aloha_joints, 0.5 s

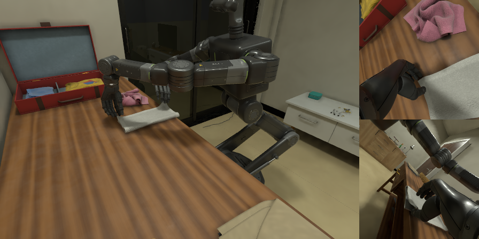R joints 53 56 -55 118 121 -43 -71, 395 -60 40, 11 58 -81, -13 81 57, 40, tips 15 18 125, 21 73 126, 4 73 126, -13 75 122, -29 74 110. L joints 98 -5 -81 36 83 -84 -25, 625 -10 39, -16 45 -88, -38 80 47, 29, tips 15 -26 125, 21 -71 126, 4 -70 126, -12 -67 122, -28 -71 109. Torso joints 170. Base. Camera 617 837 471, -28 -82 -51, -95 32 0
[1.707, -0.084, -1.414, 0.636, 1.442, -1.470, -0.445, 0.30, 0.015, -0.026, 0.125, 0.021, -0.071, 0.126, 0.004, -0.070, 0.126, -0.012, -0.067, 0.122, -0.028, -0.071, 0.109, 0.919, 0.977, -0.956, 2.062, 2.119, -0.745, -1.232, 0.42, 0.015, 0.018, 0.125, 0.021, 0.073, 0.126, 0.004, 0.073, 0.126, -0.013, 0.075, 0.122, -0.029, 0.074, 0.110, 0.170, 0.000, 0.000, 0.000]

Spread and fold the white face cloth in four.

[1.701, -0.010, -1.388, 0.748, 1.519, -1.353, -0.412, 0.36, 0.015, -0.022, 0.124, 0.021, -0.072, 0.126, 0.004, -0.071, 0.126, -0.012, -0.071, 0.122, -0.027, -0.074, 0.109, 0.895, 1.038, -0.899, 2.067, 2.192, -0.790, -1.277, 0.47, 0.015, 0.017, 0.125, 0.021, 0.076, 0.125, 0.004, 0.077, 0.125, -0.012, 0.078, 0.121, -0.028, 0.079, 0.109, 0.170, 0.000, 0.000, 0.000]
